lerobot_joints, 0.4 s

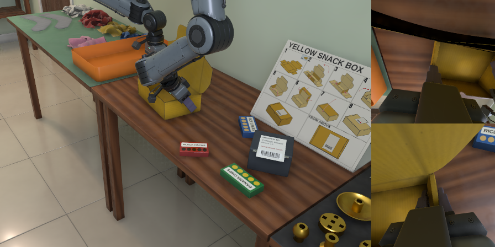R joints 1 23 -101 81 66 -48 50, 179 -97 29, 59 -5 -81, -9 -100 -1, 27. L joints -18 29 -44 108 -20 -73 65, 168 122 83, 1 -1 -100, -10 -99 0, 0. Torso joints 634. Base. Camera -537 -1030 666, 51 68 -52, 81 -58 4
{"right_j1.pos": 1.0, "right_j2.pos": 22.6, "right_j3.pos": -100.6, "right_j4.pos": 81.2, "right_j5.pos": 65.8, "right_j6.pos": -47.7, "right_j7.pos": 50.4, "right_grip.pos": 29, "left_j1.pos": -18.5, "left_j2.pos": 28.9, "left_j3.pos": -44.1, "left_j4.pos": 108.0, "left_j5.pos": -20.4, "left_j6.pos": -72.9, "left_j7.pos": 64.6, "left_grip.pos": 0, "t1.pos": 633.7, "forward.pos": 0.0, "left.pos": 0.0, "turn_left.pos": 0.0}

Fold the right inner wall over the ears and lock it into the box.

{"right_j1.pos": 0.9, "right_j2.pos": 23.9, "right_j3.pos": -100.2, "right_j4.pos": 81.7, "right_j5.pos": 64.1, "right_j6.pos": -46.9, "right_j7.pos": 52.1, "right_grip.pos": 10, "left_j1.pos": -16.9, "left_j2.pos": 29.7, "left_j3.pos": -46.6, "left_j4.pos": 106.2, "left_j5.pos": -18.2, "left_j6.pos": -71.1, "left_j7.pos": 64.8, "left_grip.pos": 1, "t1.pos": 632.3, "forward.pos": 0.0, "left.pos": 0.0, "turn_left.pos": 0.0}
